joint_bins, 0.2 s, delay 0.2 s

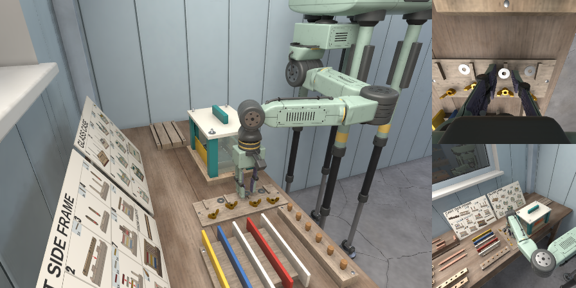R joints -92 87 92 111 -86 -89 71, 603 276 757, 0 0 -100, -100 0 0, 30. Torso joints 617. Base. Camera 921 868 1252, -31 -84 -45, -94 35 -1

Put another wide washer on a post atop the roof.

128 128 128 128 128 128 128 64 128 128 128 128
